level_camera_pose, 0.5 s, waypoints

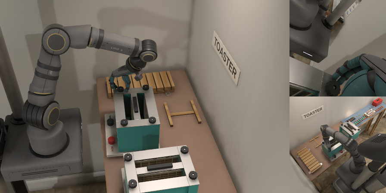R -91 841 1023, 0 100 0, -95 0 30, 33, tips 13 17 104, 18 62 106, 4 62 105. Base. Camera 1009, 0 65 76, 100 0 0
R477710506500600500405500530033t500500500i500500500m500500500 B500500500

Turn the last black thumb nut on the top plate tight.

R477710506500600500406500533021t500505500i500492500m500494500
